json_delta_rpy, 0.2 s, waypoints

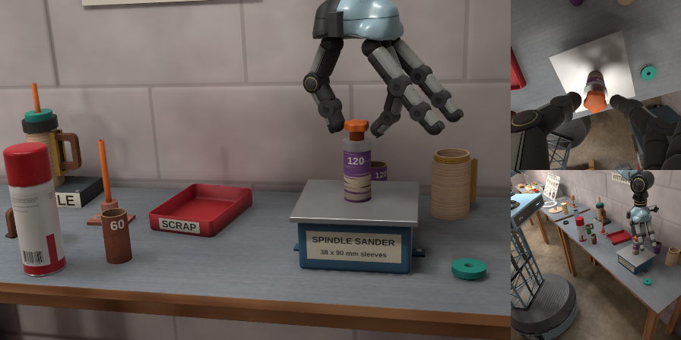R 801 0 201, 0 0 -100, 40 -92 0, 41, tips 0 -33 176, 30 125 157, 0 31 178, -30 121 160. Base. Camera 216 -708 424, 48 82 -30, 85 -52 -6

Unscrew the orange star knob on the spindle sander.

{"arm": {"rotation": {"roll": 0.0, "pitch": 0.0, "yaw": -22.5}, "grip": 0.26, "thumb": {"thumb_x": 0.0, "thumb_y": 1.0, "thumb_z": 0.0}, "index": {"index_x": 0.0, "index_y": 0.1, "index_z": 0.3}, "middle": {"middle_x": 0.0, "middle_y": -0.3, "middle_z": 0.0}, "ring": {"ring_x": 0.0, "ring_y": 4.2, "ring_z": -4.1}}, "base": {"forward": 0.7, "left": 0.0, "turn_left": 0.0}}
